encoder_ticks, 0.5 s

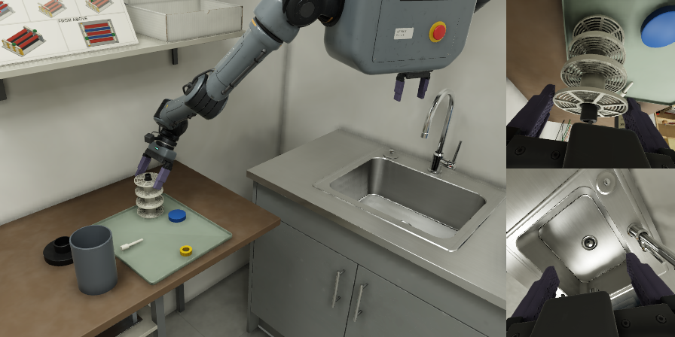R joints -44 120 9 129 -46 -6 141, 314 -380 371, 0 0 -100, 0 -100 0, 94. L joints 20 34 -21 50 -38 -77 -25, 409 557 131, -24 52 -82, -91 -41 0, 94. Torso joints 760. Base. Camera -923 738 888, 81 -34 -47, -37 -93 4
1544,3415,2147,3519,1524,1983,3656,94,2274,2432,1804,2621,1620,1171,1768,94,760,0,0,2048

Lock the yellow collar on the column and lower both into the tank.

1545,3415,2146,3519,1524,1983,3655,94,2185,2373,2056,2796,1477,992,1831,56,760,0,0,2048
